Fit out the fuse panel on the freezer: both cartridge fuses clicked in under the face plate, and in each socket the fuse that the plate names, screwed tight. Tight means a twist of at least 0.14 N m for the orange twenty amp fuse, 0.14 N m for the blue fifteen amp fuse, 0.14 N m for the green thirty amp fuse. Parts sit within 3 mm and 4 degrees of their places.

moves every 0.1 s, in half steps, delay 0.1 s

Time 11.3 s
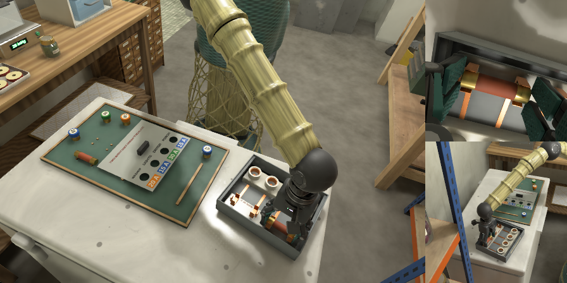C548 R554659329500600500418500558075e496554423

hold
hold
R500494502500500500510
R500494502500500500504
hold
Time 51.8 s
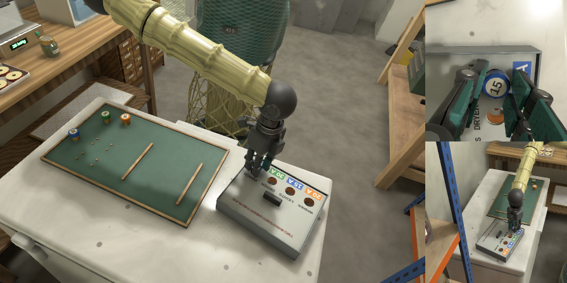C548 R542651371500600500580500560029e441560427

R500500502500542500500
R500500502500570500500e504486502
R500500502500588500500e506484502
R502500502500598500500
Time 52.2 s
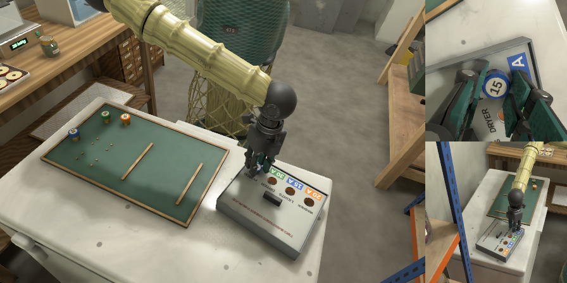C548 R542651371500600500596500527029e442559427

R502500502500604500500e512474503
R502500502500604500500
R502500502500604500500e512474503
R502500502500604500500
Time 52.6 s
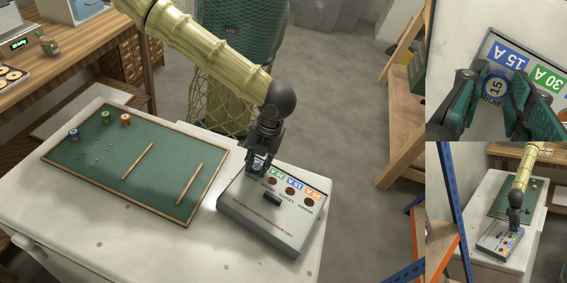C548 R542652371500600500587500451029e444553428

R502500502500606500500e516470505
R504500502500604500500
R504500502500604500500e520468505
R504500502500604500500
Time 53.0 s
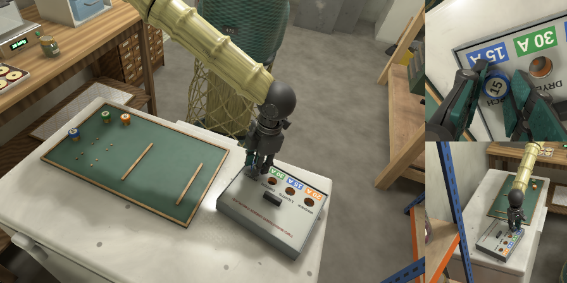C548 R542652371500600500525500403029e448547429

R504500502500604500500e524464507
R504500502500606500500
R504500502500606498500e530462509
R506500502500606500500
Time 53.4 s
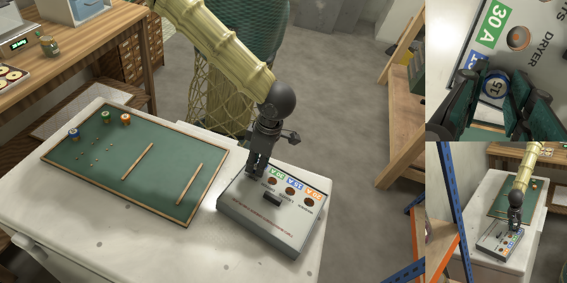C548 R542652371500600500447500415029e453539430

R506500500500608500500e540460510
R506500502500608500500
R506500500500610500500e547458514
R506500502500612500500
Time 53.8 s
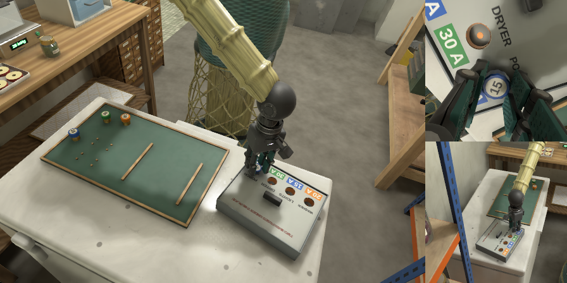C548 R542652371500600500402500481029e462529433

R506500502500612498500e557458518
R506500502500614500500
R506500502500616500500e565462519
R506500502500616500500
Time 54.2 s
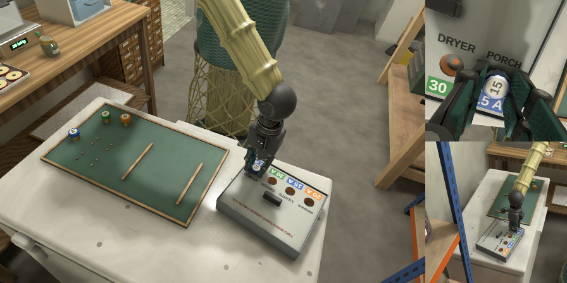C548 R542652371500600500422500563029e474520437

R506502502500612500500
R506502502500594500500e561476519
R506500502500568500500
R506500502500538500500
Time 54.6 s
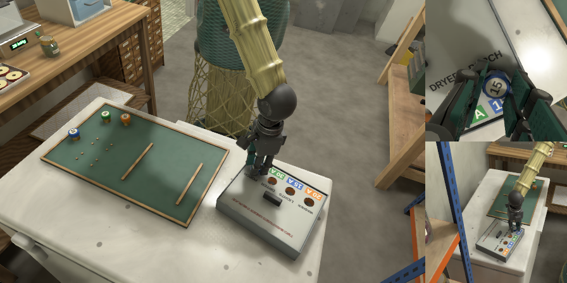C548 R541652371499600500488500599029e488513441

R506500502500514500514
hold
hold
hold
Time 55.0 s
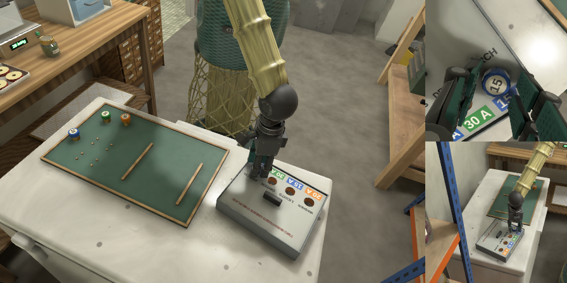C548 R542652371499600500500500600043e492512442

R500500500500496498500
R500500500500472498500
R500500502500442500500e459514488
R498500500500414500500
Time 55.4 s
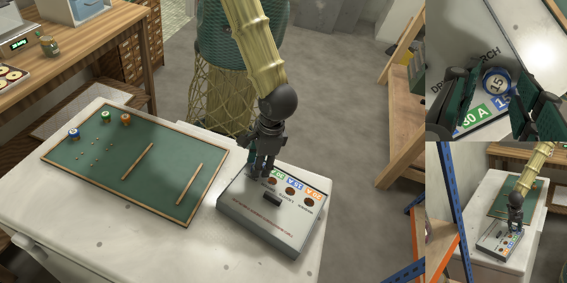C548 R542652371500600500484500599043e490513442

R498500500500394500500e433532477
R498498500500388500500
R500500500500386500500e431542477
R500500500500386500500
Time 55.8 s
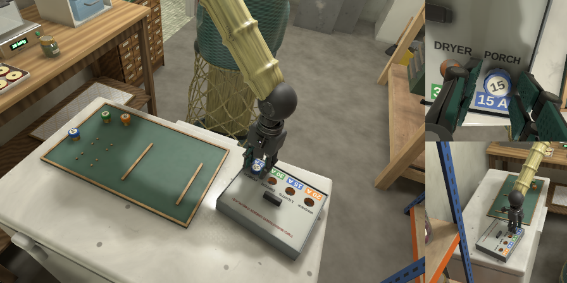C548 R542652371500600500418500557043e477519438

R498500498500386500500e439546481
R500500500500388500500
R500500500500390500500e449546484
R500500500500390500500
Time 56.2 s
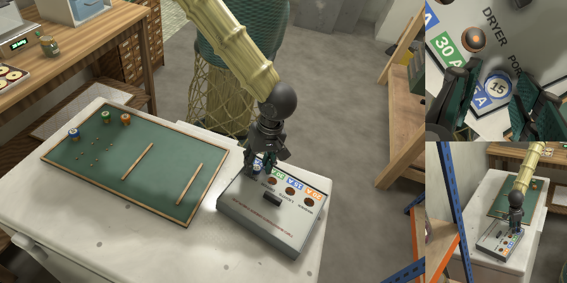C548 R542652371500600500403500474043e463528433

R500502500500390498500e459544488
R500500500500392498500e462542490
R500500500500396500500e468540491
R500500500498396500500
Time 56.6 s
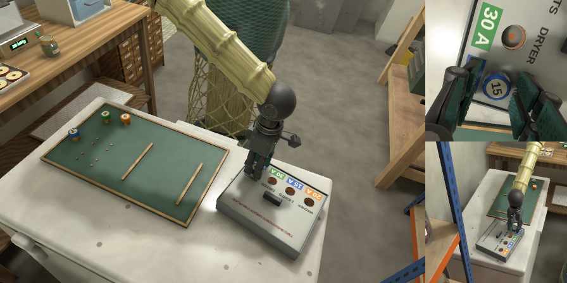C548 R542652371500600500454500411043e454538430

R502500502500396500500e474540491
R500500502500396500500
R500502500500396500500e478536493
R500500500500396500500
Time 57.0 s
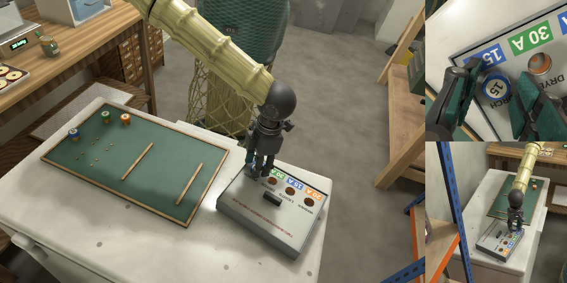C548 R542652371500600500532500405043e448546429

R500500500500396500500e484532495
R500500500500396500500
R500500500500396500500e484530497
R500500500500396498500
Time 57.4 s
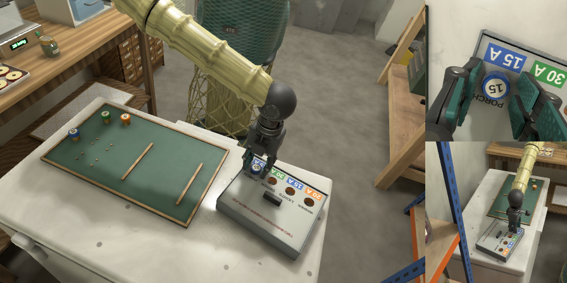C548 R542652371500600500590500457043e445553427

R500502500500396500500e484528499
R500500500498398500500
R500500500500408500500e490522498
R500500502500426500500
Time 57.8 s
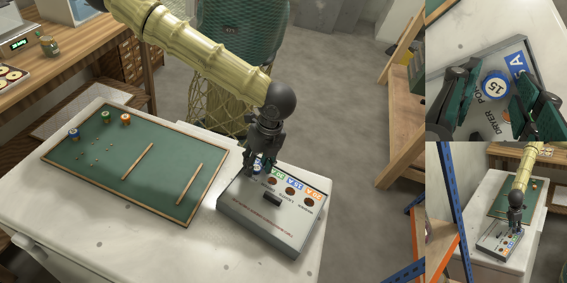C548 R542652371500600500594500533043e442559427

R502500500500448500500
R502498500500476500500e500508498
R502500500500494500500
hold
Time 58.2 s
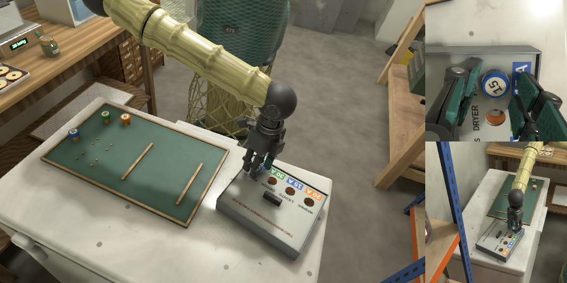C548 R542652371500600500579500561043e441562426

hold
R500500502500500500469
hold
hold
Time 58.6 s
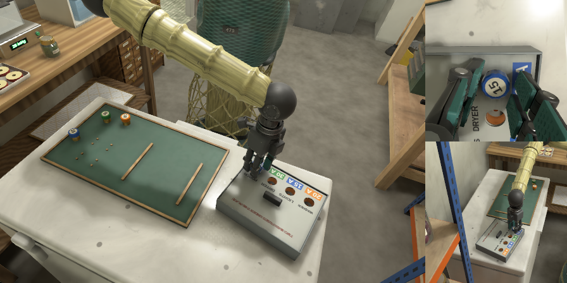C548 R542652371500600500579500561030e441562426

hold
R502498500500514500500
R502500500500544500500
R502500500500572500500e504486502
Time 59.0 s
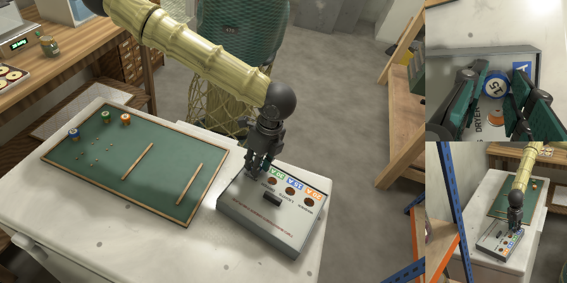C548 R542652371500600500584500554029e441561426

R502500500500590500500
R502500500500600500500e506480504
R502500502500604500500
R502500500500604500500e510474504
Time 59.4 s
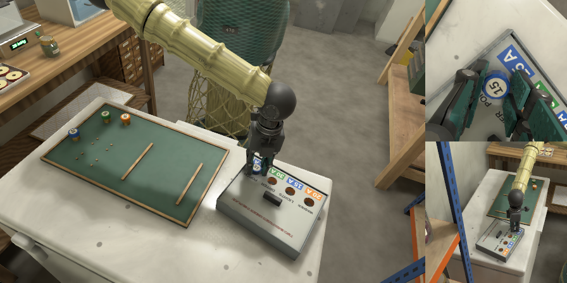C548 R542652371500600500599500486029e443557427

R502500502500604500500
R502500502500604500500e514474503
R502500502500604500500
R502500500500602500500e516470505
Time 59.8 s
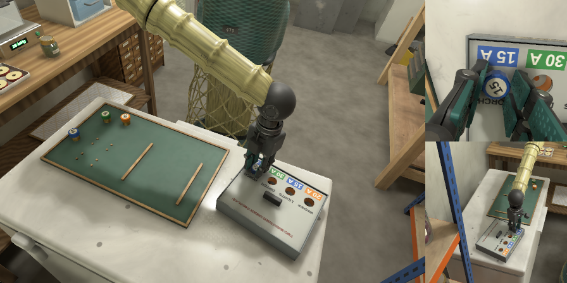C548 R542652371500600500559500420029e446551428

R504500502500604500500
R504500502500604500500e520466507
R504500502500604500500
R504500500500604498500e524466507
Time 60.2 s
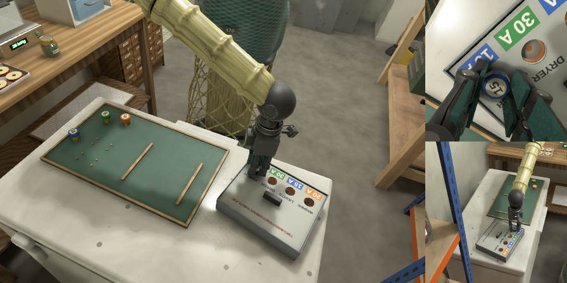C548 R542652371500600500484500401029e450544429

R504500502500604500500
R504500502500606500500e532462509
R504500502500608498500
R504500502500608500500e541460512
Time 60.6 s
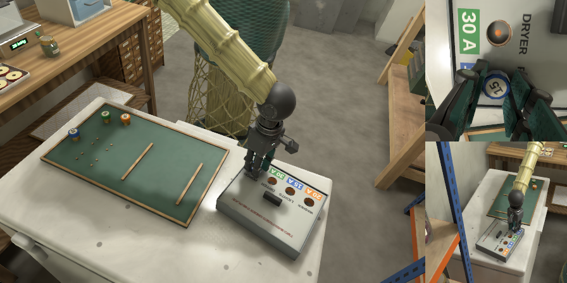C548 R542652371500600500418500443029e456536431

R504500502500608500500
R506500502500610498500e549458514
R506500502502614500500
R506500502502614500500e559460518
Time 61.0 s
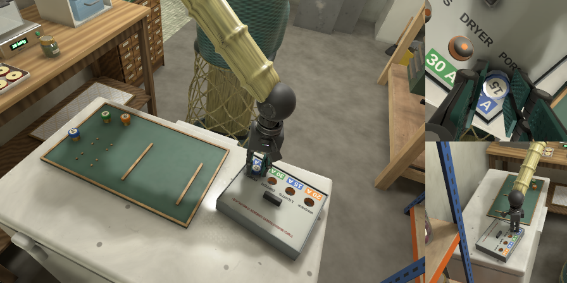C548 R542653371500600500403500524029e466526434

R506500502500612500500
R506500502500604500500e559466520
R506500502500594500500
R506500502500576500500
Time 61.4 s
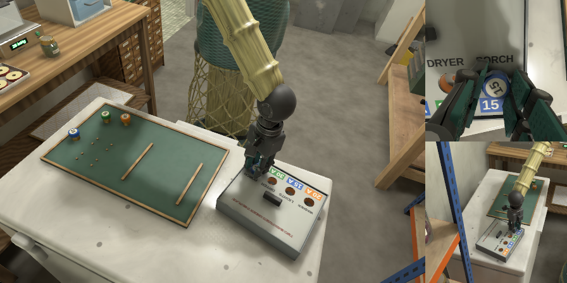C548 R541653371500600500451500587029e479518438

R506500502500558500500e536484510
R506500502500548500500
R506500502500540498500
R506500502500526498500
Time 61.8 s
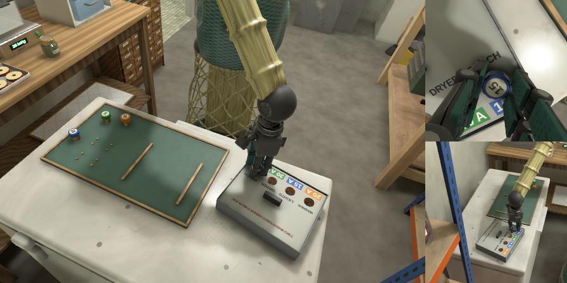C548 R541653371499600500491500600029e488514441

hold
hold
R506500502500502498510
R506500502500502498508
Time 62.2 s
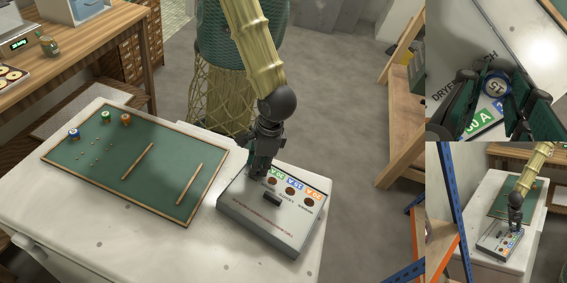C548 R542653371499600500498500600029e490513442

hold
hold
hold
hold
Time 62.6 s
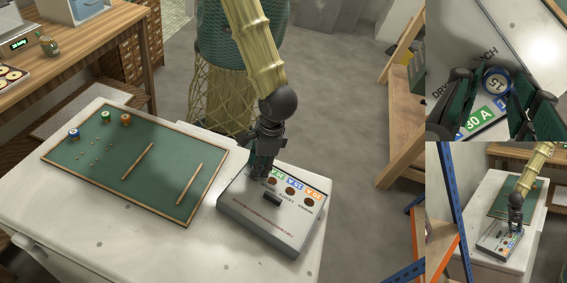C548 R542653371500600500499500600037e490513442

hold
R496482504500498500500
R484468509500492500500
R449464522500472500500e441472519
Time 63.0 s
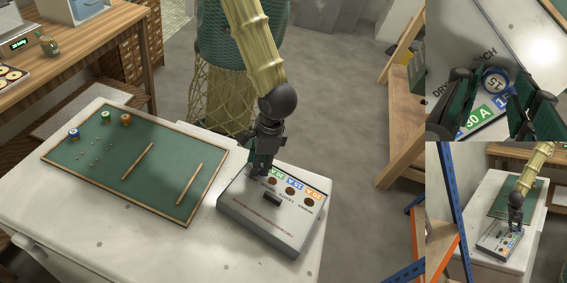C548 R542650372500600500498500600037e489512442

R416472538500454502511e403472522
R394486547500444500500
R386496551502438500500
R386498551502436500500e377490529
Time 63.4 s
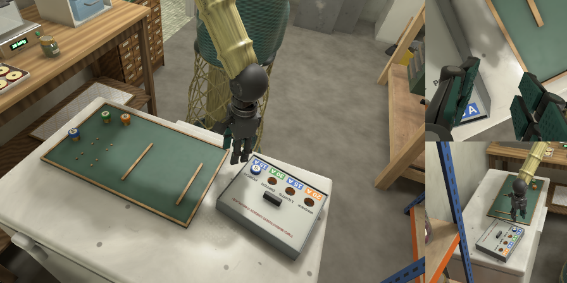C548 R522646380500600499463501593048e471506447

R386498553500436502500e373496533
R384500553500436502500e374500539
R384500553502438502500e376506545
R384500553502438502500e376512553
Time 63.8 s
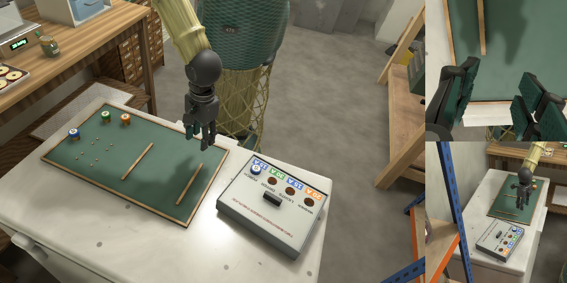C548 R497645392500600499423501564048e443504455

R384502551502436502500e376516559
R382500551500436502500e379520567
R384500553500438502500e381524575
R384500553502438502500e385528581
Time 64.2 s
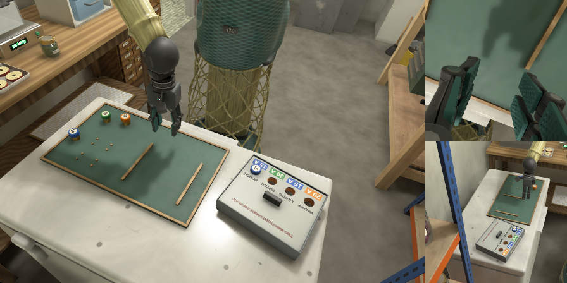C548 R472646403500600499402501521048e416507468

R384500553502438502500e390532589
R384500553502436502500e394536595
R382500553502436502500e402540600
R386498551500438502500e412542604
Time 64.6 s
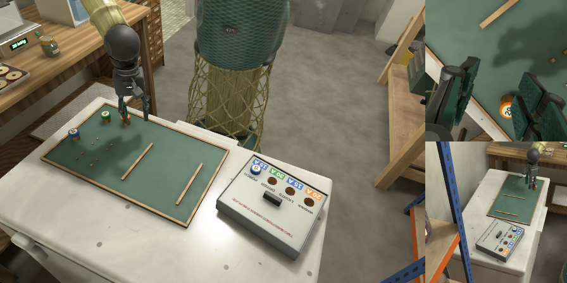C548 R447646415501600500404501473048e390515488

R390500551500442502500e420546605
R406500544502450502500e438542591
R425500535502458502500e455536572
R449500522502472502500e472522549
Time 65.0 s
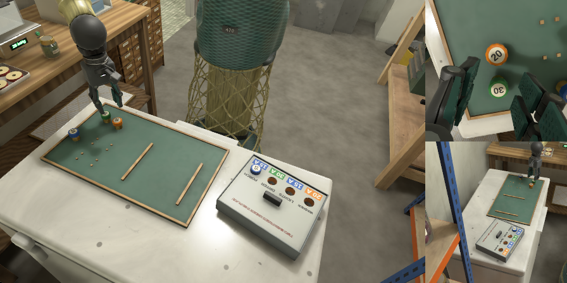C548 R425646425501600499423501436048e372525511

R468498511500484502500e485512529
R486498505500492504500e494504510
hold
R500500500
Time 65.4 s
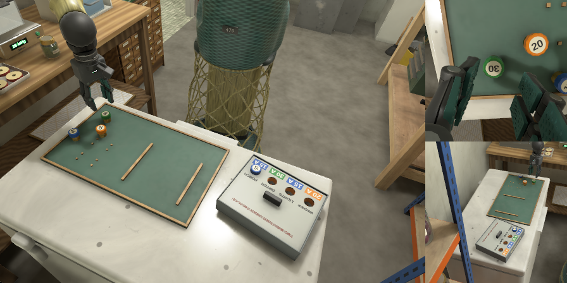C548 R419646428500600499431500428048e367529519

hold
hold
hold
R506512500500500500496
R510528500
